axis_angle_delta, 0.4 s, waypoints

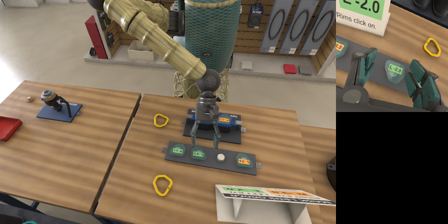R 784 -35 95, 62 -2 -78, -3 -100 1, 69. Camera 1202 -103 758, -65 -10 -76, -8 100 -6

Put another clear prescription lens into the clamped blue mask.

position: 2.5 -1.9 -1.7; rotation: 0.05 -0.24 0.97 3.5
